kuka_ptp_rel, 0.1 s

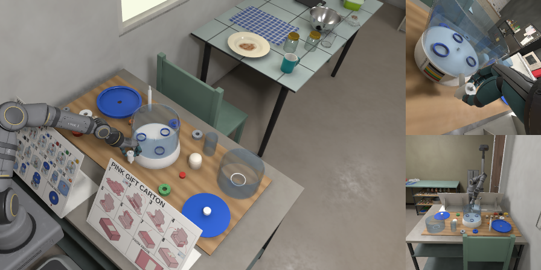R joints -47 56 -52 99 36 19 25, 572 -7 114, 0 0 -100, 79 -61 -1, 22, tips 12 20 104, 20 56 105, 5 54 105. Torso joints 579. Base. Camera -45 -706 1317, 57 34 -75, 62 -78 11

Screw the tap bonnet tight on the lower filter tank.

PTP_REL {A1 -1.16, A2 5.58, A3 -4.17, A4 -4.85, A5 -0.01, A6 9.05, A7 11.50}
GRIP(7.6)
